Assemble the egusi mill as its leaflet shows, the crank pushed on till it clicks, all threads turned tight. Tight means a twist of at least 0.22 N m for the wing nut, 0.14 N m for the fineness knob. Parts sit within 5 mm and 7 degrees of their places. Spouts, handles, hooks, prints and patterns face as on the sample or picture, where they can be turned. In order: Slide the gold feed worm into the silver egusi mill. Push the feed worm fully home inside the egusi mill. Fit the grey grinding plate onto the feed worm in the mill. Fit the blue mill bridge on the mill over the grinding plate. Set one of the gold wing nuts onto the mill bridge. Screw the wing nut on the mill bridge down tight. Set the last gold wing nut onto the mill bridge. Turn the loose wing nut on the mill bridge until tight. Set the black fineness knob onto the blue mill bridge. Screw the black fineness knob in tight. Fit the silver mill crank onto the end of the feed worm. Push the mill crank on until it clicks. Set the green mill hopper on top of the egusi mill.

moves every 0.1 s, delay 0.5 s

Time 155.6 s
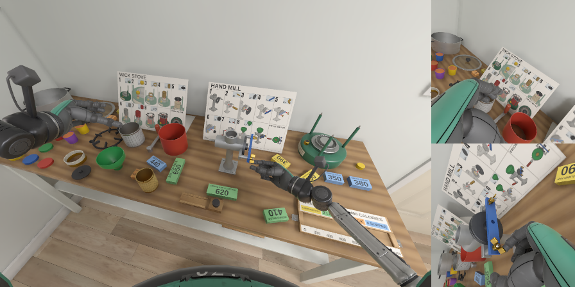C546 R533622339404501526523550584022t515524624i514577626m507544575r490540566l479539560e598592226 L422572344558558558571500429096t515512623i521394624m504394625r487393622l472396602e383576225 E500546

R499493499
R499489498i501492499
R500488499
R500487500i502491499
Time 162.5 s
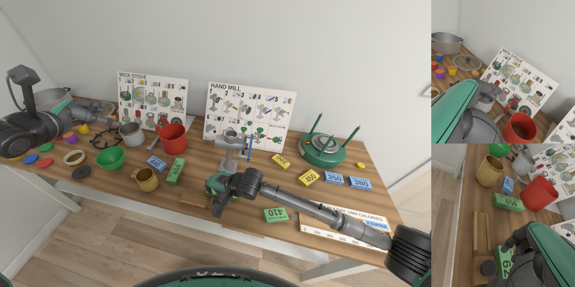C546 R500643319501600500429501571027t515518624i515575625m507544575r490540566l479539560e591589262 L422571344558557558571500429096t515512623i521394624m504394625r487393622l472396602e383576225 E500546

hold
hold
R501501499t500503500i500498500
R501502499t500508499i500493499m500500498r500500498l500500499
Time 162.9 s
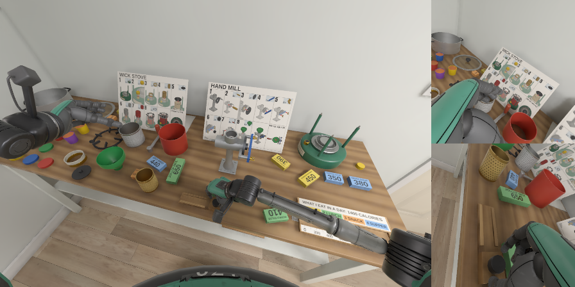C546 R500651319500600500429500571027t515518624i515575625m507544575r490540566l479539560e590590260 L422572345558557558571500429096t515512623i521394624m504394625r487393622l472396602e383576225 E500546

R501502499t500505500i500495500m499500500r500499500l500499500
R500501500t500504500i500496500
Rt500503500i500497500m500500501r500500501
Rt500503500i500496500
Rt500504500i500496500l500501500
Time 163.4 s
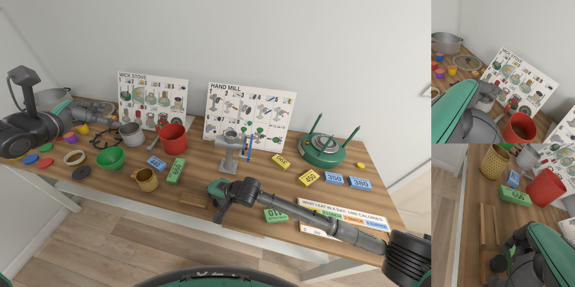C546 R500652319500600500429500571025t515519624i515574625m507544575r490540566l479539560e589591260 L422572345558557558571500429096t515512623i521394624m504394625r487393622l472396602e383576225 E500546

Rt500504500i500496500
hold
Rt500509497i501490497m500500497r500500497l500500498
Rt501516495i502484495l501500497
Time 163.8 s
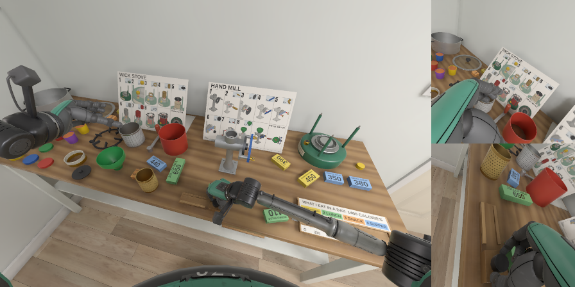C546 R500653319500600500429500571017t515525624i515570625m506544574r490540566l479538560e589591260 L422572345558557558571500429096t515512623i521394624m504394625r487393622l472396602e383576225 E500546

Rm500500497r500500497
Rt501517495i502484495m500500497r500500497l501501497
Rm500500497r500500497
Rm500500497r500500497l500500498
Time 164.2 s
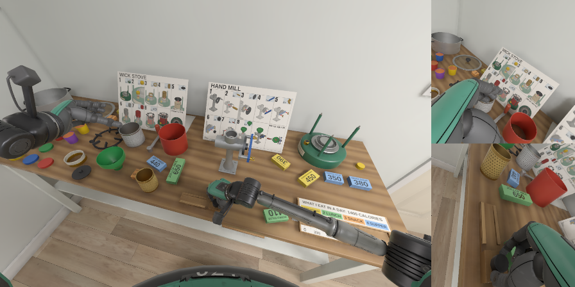C546 R500653319500600500429500571014t515527625i515568626m506544574r490540566l478539560e589591260 L422572345558557558571500429096t515512623i521394624m504394625r487393622l472396602e383576225 E500546

Rm500500497r500500497l500500498
hold
R500495500m500500497r500501497l500501498
R500488500
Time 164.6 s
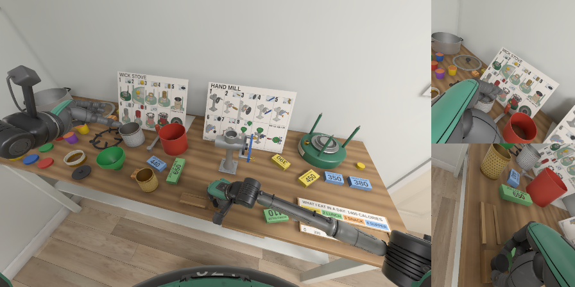C546 R500653319500600500429500571012t515528624i515566625m507544570r490540562l479540556e589591260 L422572345558557558571500429096t515512623i521394624m504394625r487393622l472396602e383576225 E500546

R500476500m500500497l500501498
R500464500m500501498r499501499
R500453500
R500447501499499499500
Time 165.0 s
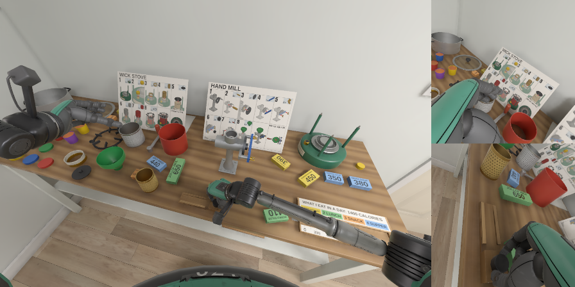C546 R500653319500600500429500571012t515528624i515566625m507544567r491540559l479540553e589591260 L422572345558557558571500429096t515512623i521394624m504394625r487393622l472396602e383576225 E500546

R500445501m500500499r500502499l500501499
R500443501
R502444502499502501500e503485517
R505445504497504503500
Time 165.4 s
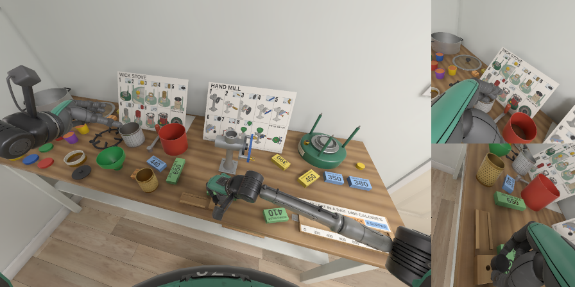C546 R500642319500600500429500571012t515528624i515566625m507545564r490541557l478541551e591589261 L422572345558557558571500429096t515512623i521394624m504394625r487393622l472396602e383576225 E500546

R509453507494507505500
R514465509491510508500
R517480511489512509500
R518491512488513510500
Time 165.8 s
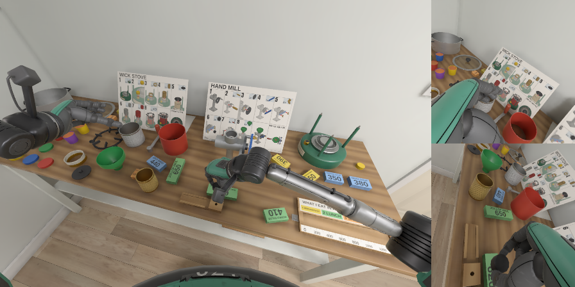C546 R500620319500600500429500570013t515528624i515566625m507545563r490543556l478542551e593585266 L422572345558557558571500429096t515512623i521394624m504394625r487393622l472396602e383576225 E500546

R518498512489513510500
R518500512489513510500
R518501512489514510500
R518501511489514510500
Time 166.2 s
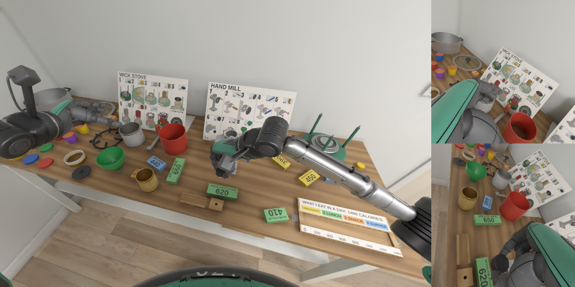C546 R503604321493600493436501576013t515528624i515566625m507545562r490543556l478542550e595579270 L422572345558557558571500429096t515512623i521394624m504394625r487393622l472396602e383576225 E500546

R518501511489513510500
R518501511489513510500
R518502511489513510500
R518501510490513510500
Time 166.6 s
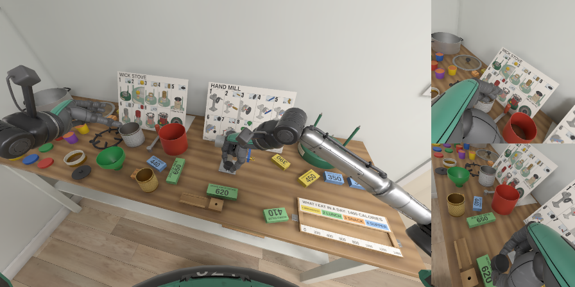C546 R510601326475595479452506587013t515528624i515566625m507545562r490543556l478542550e599578267 L422571345558557558571500429096t515512623i521394624m504394625r487393622l472396602e383576225 E500546

R518501510489513510500
R518501511489513510500
R517502511489513509500
R517502510489513509500
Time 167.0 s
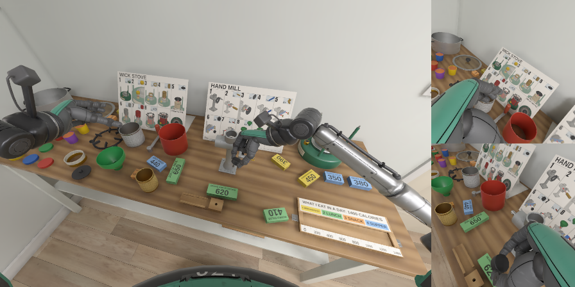C546 R515601330459587473465513593013t515528624i515566625m507545562r490543556l478542550e603578262 L422571345558557558571500429096t515512623i521394624m504394625r487393622l472396602e383576225 E500546

R517501509489513510500
R518501509490513510500
R518502510490513510500
R517502510489513510500
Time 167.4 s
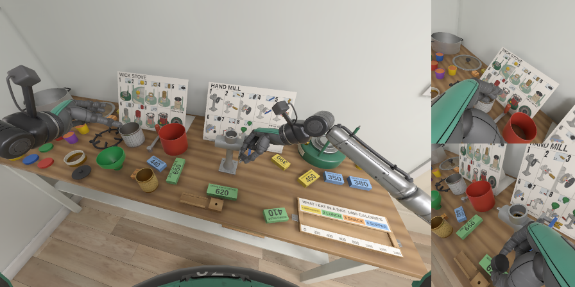C546 R522601334442576469480523595013t515528624i515566625m507545562r490543556l478542550e605578258 L422571345558557558571500429096t515512623i521394624m504394625r487393622l472396602e383576225 E500546

R517502509489513510500
R517502509489513510500
R517502509489513510500
R517501509489513510500
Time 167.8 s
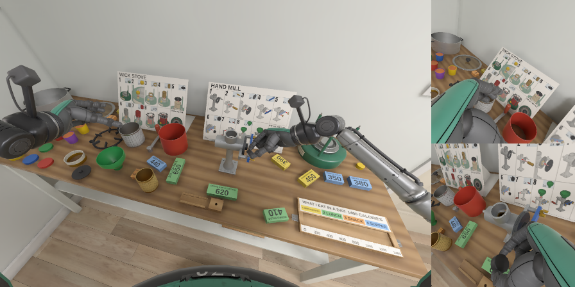C546 R529602338426561471494537593013t515528624i515566625m507545562r490543556l478542550e606578255 L422572344558557558571500429096t515512623i521394624m504394625r487393622l472396602e383576225 E500546

R517501509489513510500
R517501509489513510500
R516502508489513510500
R516502508489513509500
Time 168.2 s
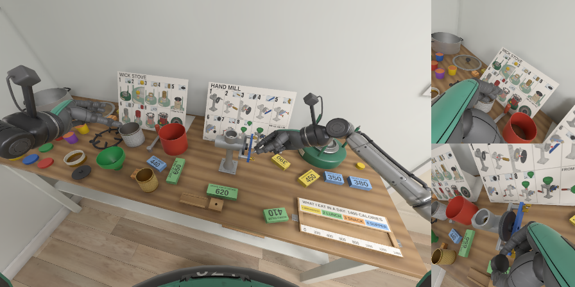C546 R536602342414545478504550586013t515528624i515566625m507545562r490543556l478542550e607579252 L422572344558557558571500429096t515512623i521394624m504394625r487393622l472396602e383576225 E500546

R516502508489513509500
R516501509489513510500
R516502508489513510500
R516502508490513510500
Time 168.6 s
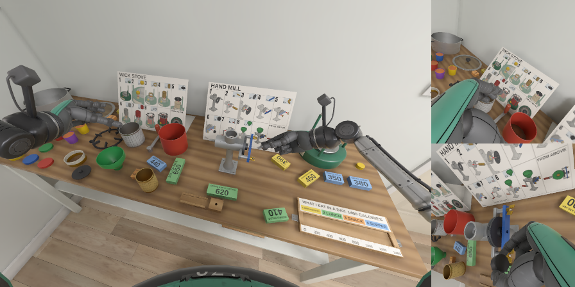C546 R542602346405530489511564576013t515528624i515566625m507545562r490543556l478542550e607579250 L422571345558557558571500429096t515512623i521394624m504394625r487393622l472396602e383576225 E500546

R516506508490513510500
R515510508489513510500
R513522507490512509500
R509537505493509506500
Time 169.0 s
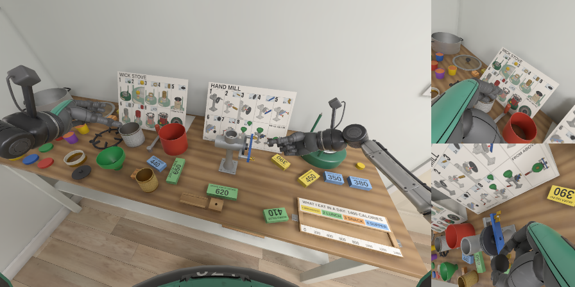C546 R548602350401516503514576563013t515528624i515566625m507545562r490543556l478542550e608580248 L422571345558557558571500429096t515512623i521394624m504394625r487393622l472396602e383576225 E500546

R500545505496505504500
R488541507
R481527508
R480512508
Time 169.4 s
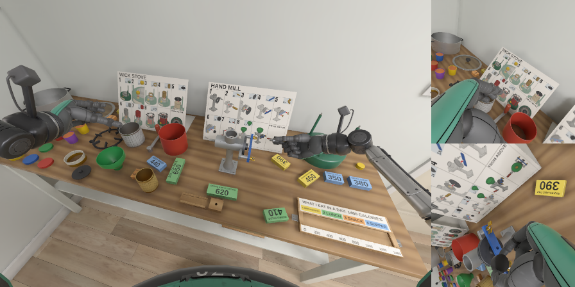C546 R555604354402504519513586549013t515528624i515566625m507545562r490543556l478542550e607581247 L422571345558557558571500429096t515512623i521394624m504394625r487393622l472396602e383576225 E500546

R486502506
R493499503
hold
hold
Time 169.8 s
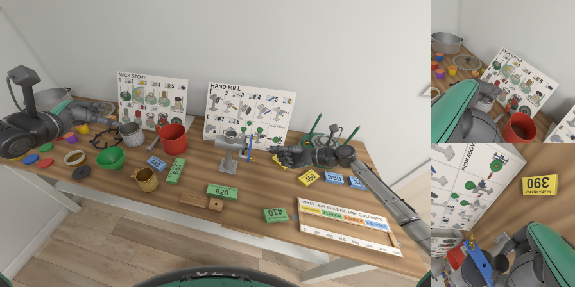C546 R553620357403500525511589544013t515528624i515566625m507545562r490543556l478542550e601587247 L422571345558558558571500429096t515512623i521394624m504394625r487393622l472396602e382576225 E500546

R494500501500502499500e502498500
R488500502499504499500
R484500503499504499500
R486500503500504499500
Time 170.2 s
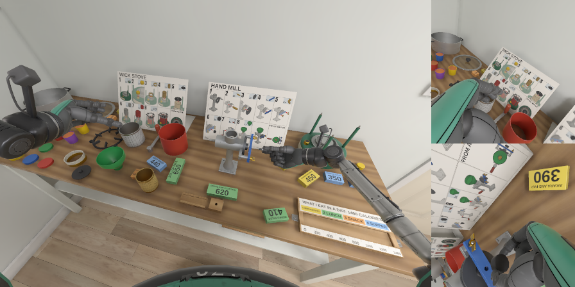C546 R549622358403500525512589544013t515528624i515566625m507545562r490543556l478542550e598589250 L422572345558557558571500429096t515512623i521394624m504394625r487393622l472396602e383576225 E500546

R491500502
hold
R500500500
hold
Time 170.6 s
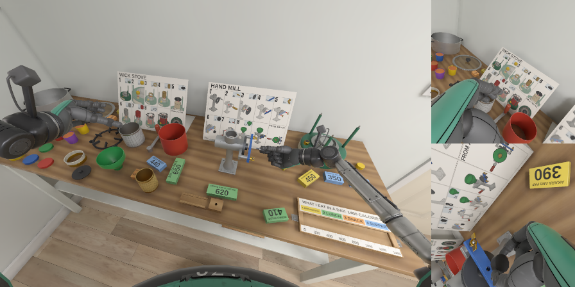C546 R546622359404501529514589543013t515528624i515566625m507545562r490543556l478542550e598589250 L422572345558558558571500429096t515512623i521394624m504394625r487393622l472396602e383576225 E500546

hold
R499499500
R496499501500500501500
R494499502
R494500502
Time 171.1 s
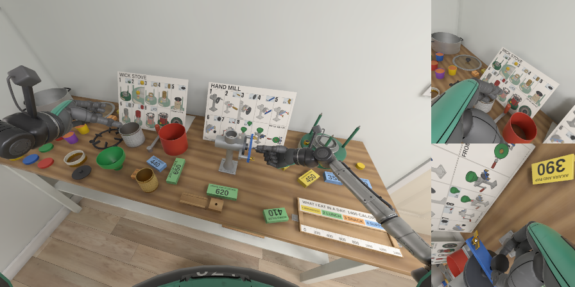C546 R543623360405502531516589543013t515528624i515566625m507545562r490543556l478542550e598589250 L422572345558557558571500429096t515512623i521394624m504394625r487393622l472396602e383576225 E500546

R495500502t500516496i503484495
R494500501
R495500501
R500500500
hold
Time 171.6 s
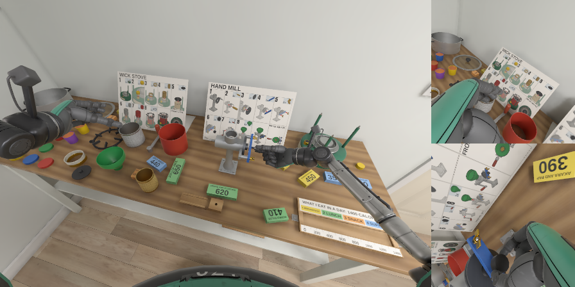C546 R541622360405501531515589543013t515528624i515566625m507545562r490543556l478542550e597590251 L422572345558557558571500429096t515512623i521394624m504394625r487393622l472396602e383576225 E500546

hold
hold
hold
hold
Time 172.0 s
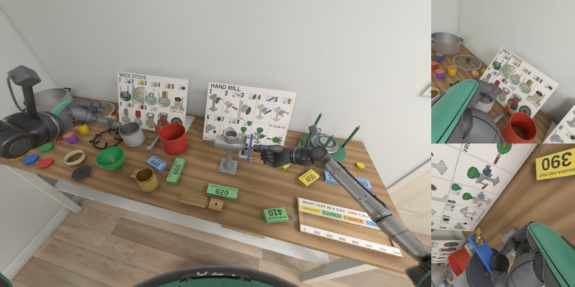C546 R540622361405501531515589543013t515527624i516566625m507545562r490543556l478542550e596590251 L422572345558557558571500429096t515512623i521394624m504394625r487393622l472396602e382576225 E500546

Rt501514497i502487497
Rt500505499i500495499
Rt500499500i500501500
Rt500499500i500501500
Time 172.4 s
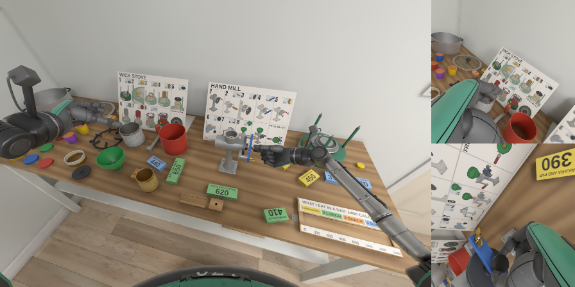C546 R540622361405501531515589543013t514527624i516566625m507545562r490543556l478542550e596590251 L422572345558557558571500429096t515512623i521394624m504394625r487393622l472396602e383576225 E500546

Rt500498500i500502500
Rt500498500i500502500
Rt500494500i500505500m500500501r500499501l500499501
Ri500505500m500499506r500498504l500498504
Rl501497504
Ri500502500m500500506r500498506l500499504
Rm499500506r500500504l501500502
Rt501500500m499500505r500500504l500500502
Rm500500504r500500502
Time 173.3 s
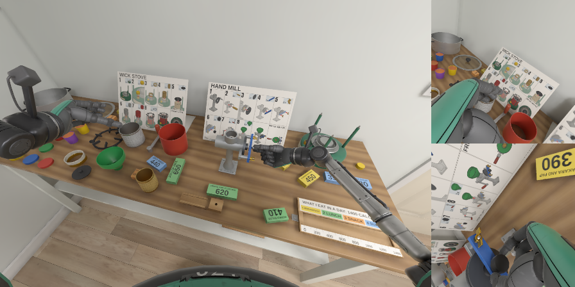C546 R540622361405501531515589543018t514524624i515569625m507545562r490543556l478542550e596590251 L422572345558557558571500429096t515512623i521394624m504394625r487393622l472396602e383576225 E500546

Rm500500502r500500502l500500502
Rr500500502
Rl501500502
R500496498
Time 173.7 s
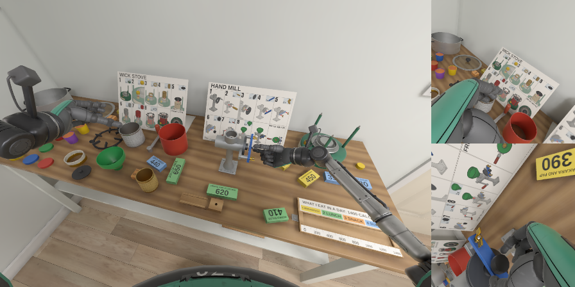C546 R540622361405501531515589543024t514519624i515574625m507544570r490540562l478540555e596590251 L422572345558557558571500429096t515512623i521394624m504394625r487393622l472396602e383576225 E500546

R500490494
R499488490l500499501
R497493487
R495497486l500500501
R495496486i500492500
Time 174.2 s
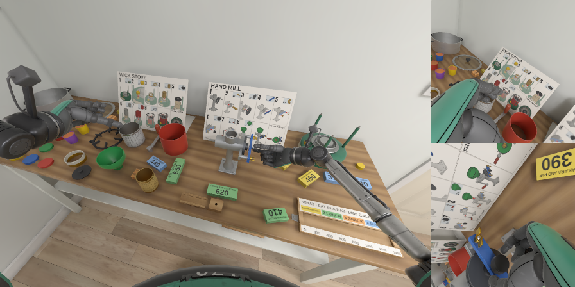C546 R540622361405501531515589543024t515519624i515574625m506544574r490541566l479540558e596590251 L422572345558557558571500429096t515512623i521394624m504394625r487393622l472396602e383576225 E500546

R496490489i500491499
R497484493i500489499
R499480499i501489499
R501481505i502489499
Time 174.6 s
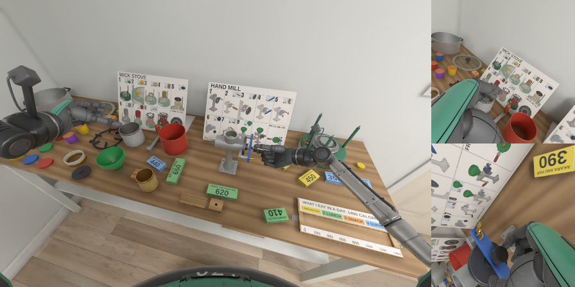C546 R539620357405501531515589542028t515519624i515581626m506544574r490541566l479539559e599589248 L422572344558558558571500429096t515512623i521394624m504394625r487393622l472396602e383576225 E500546

R504486511
R504495514i501500500
R504501515i500504501
R504508515i500505501
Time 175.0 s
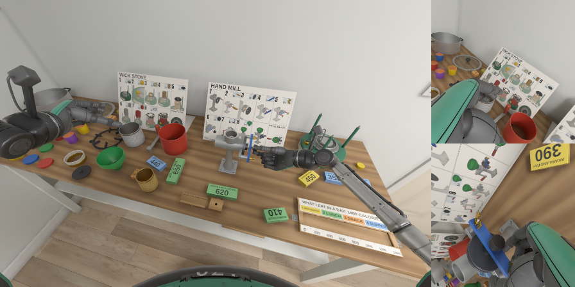C546 R538616353405501531515589542025t515519624i514576625m506544574r490541566l479539560e601588245 L422572345558557558571500429096t515512623i521394624m504394625r487393622l472396602e383576225 E500546

R503512511i499506501
R501515505i499507501
R499515499i498508501
R497514492
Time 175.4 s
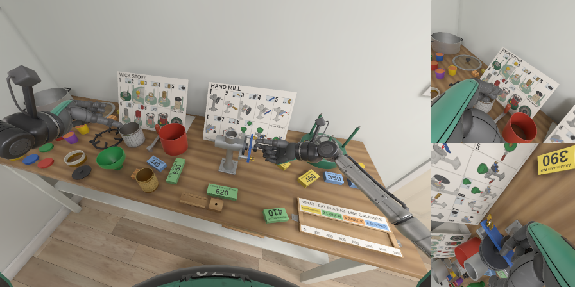C546 R539611357405501531515589543022t515519624i516569625m506543574r490541566l479539560e602586247 L422572344558558558571500429096t515512623i521394624m504394625r487393622l472396602e383576225 E500546

R496513486i497508500
R493510481
R493503482i497498499
R495496485i499495500
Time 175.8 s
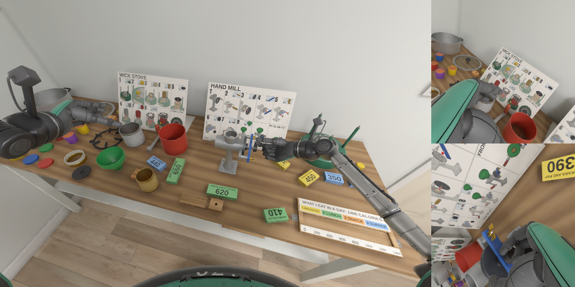C546 R541615362405501531515589543022t515520624i517570625m506544574r490541566l479539560e599588251 L422572345558557558571500429096t515512623i521394624m504394625r487393622l472396602e383576225 E500546

R497491490i500493500
R498486494i501492500
R500483500i502492499
R502482505i502492499
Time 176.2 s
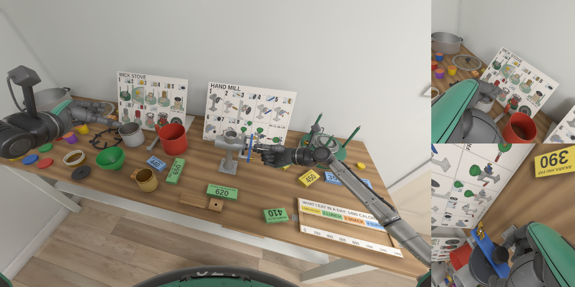C546 R539619357405501531515589543028t515520624i514582626m506544574r490541566l479539560e598589248 L422572344558558558571500429096t515512623i521394624m504394625r487393622l472396602e382576225 E500546

R503484511
R505491516i502496500
R504502516i500500501
R505509516i500503501
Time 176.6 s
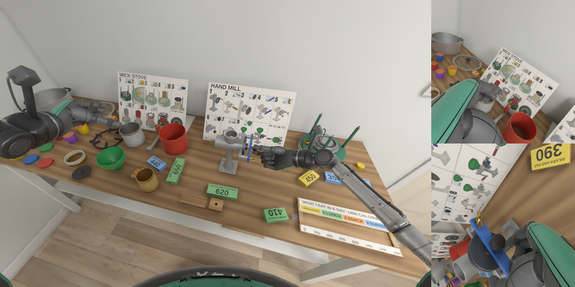C546 R538616353405501531515589542027t515519624i513579626m506543574r490541566l479539560e601588245 L422572345558557558571500429096t515512623i521394624m504394625r487393622l472396602e383576225 E500546

R503513511
R501514505i499506501
R499514498i499507501
R497513492i498507500
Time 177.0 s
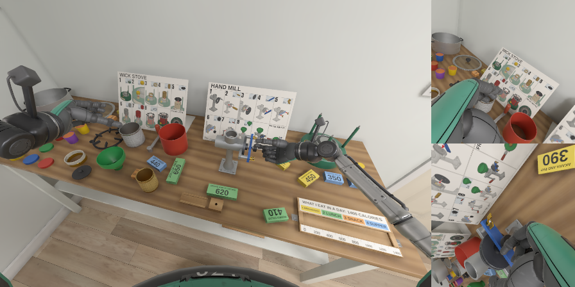C546 R539611357405501531515589543023t515519624i516571625m506543574r490541566l479539560e602587248 L422572345558557558571500429096t515512623i521394624m504394625r487393622l472396602e383576225 E500546

R495513486i497508500
R494509482
R494503482
R495497485i499494500
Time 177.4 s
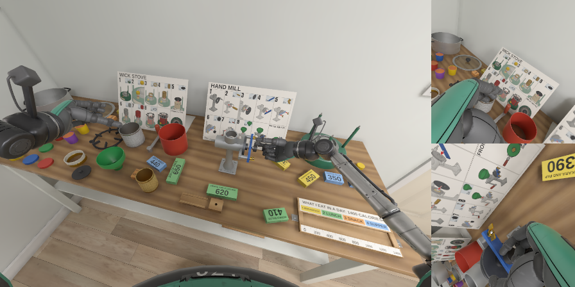C546 R540615362405501531515589543022t515520624i517570625m506544574r490541566l479539560e598588251 L422572345558558558571500429096t515512623i521394624m504394625r487393622l472396602e383576225 E500546

R496491490i500492500
R498486494i501491499
R500482500i501492499
R502481505i502491499
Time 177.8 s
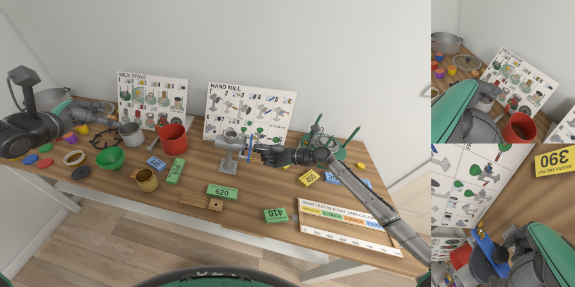C546 R539619357405501531515589543028t515520624i514583626m506544574r490541566l479539560e598589248 L422572344558558558571500429096t515512623i521394624m504394625r487393622l472396602e382576224 E500546

R504484511
R504492516i501497500
R504502517i500501501
R504508516i500503501
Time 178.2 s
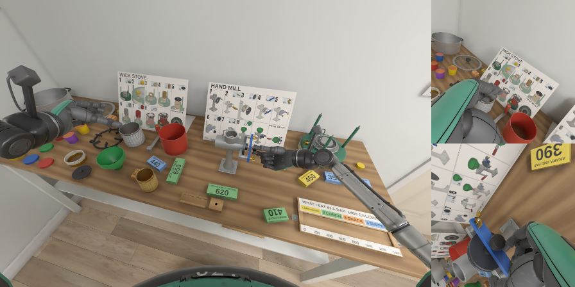C546 R538616353405501531515589542027t515519624i513579625m506544574r490541566l479539560e601588245 L422572345558557558571500429096t515512623i521394624m504394625r487393622l472396602e383576225 E500546

R503513511i500505501
R501515504i500506501
R499514498i499507501
R498514492i498508500
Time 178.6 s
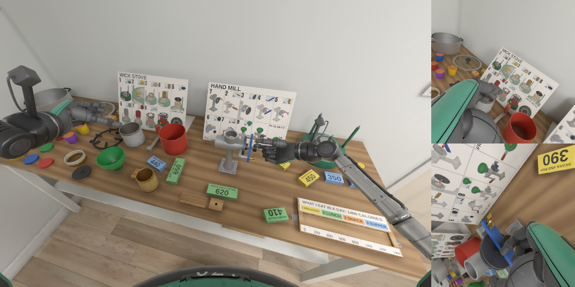C546 R539611357405501531515589543023t515519624i515571625m506543574r490541566l479539560e601587248 L422572345558557558571500429096t515512623i521394624m504394625r487393622l472396602e383576225 E500546

R496513487i497508500
R493511482i497506500e505500489
R493504481i497499500
R495497484i498496500
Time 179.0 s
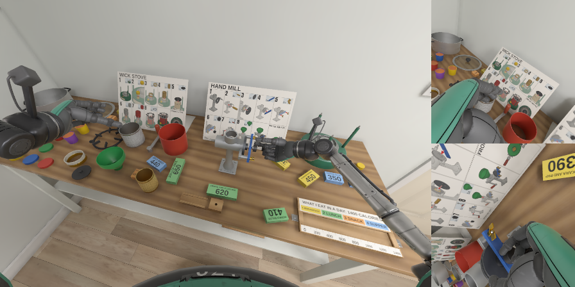C546 R540615362405500531515589543022t515520624i517570625m506544574r490541566l479539560e598588251 L422572345558557558571500429096t515512623i521394624m504394625r487393622l472396602e383576225 E500546

R497491489i499493499
R498485494i500492499
R500482499i501492499
R501482505i501493500
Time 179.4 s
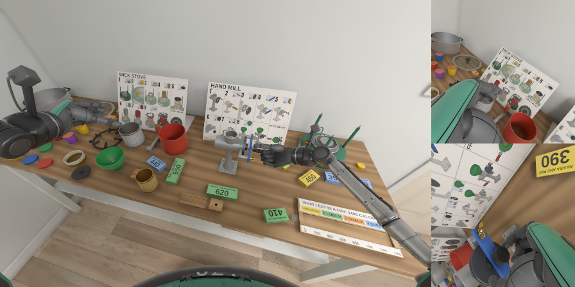C546 R539619357405501531515589543028t515520624i515583626m506544574r490541566l479539560e598589248 L422572344558558558571500429096t515512623i521394624m504394625r487393622l472396602e383576224 E500546

R504485511i502493500
R505490517i502495500
R504502516i501500500
R504509516
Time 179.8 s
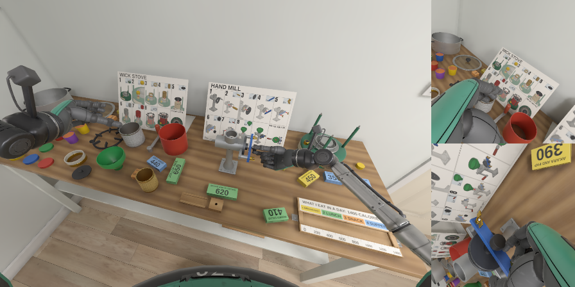C546 R537616353405501531515589542027t515519624i513579625m506544574r490541566l479539560e601588245 L422572345558557558571500429096t515512623i521394624m504394625r487393622l472396602e383576225 E500546

R503513512i499504501
R501514505i499506501
R499514498i498507501
R497514492i498507501
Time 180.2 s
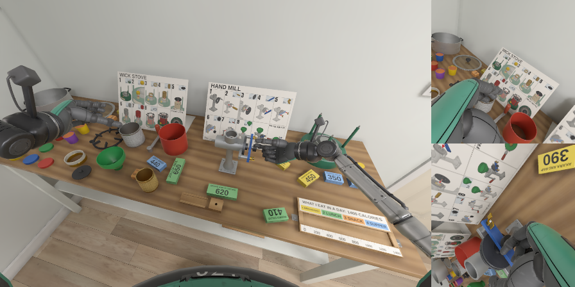C546 R539611358405501531515589543023t515519624i515571625m506543574r490541566l479539560e602587248 L422572345558557558571500429096t515512623i521394624m504394625r487393622l472396602e383576225 E500546

R497516490499499500500i497507500
R498518494i497504500
R501514500i498499499
R501508503i500497500
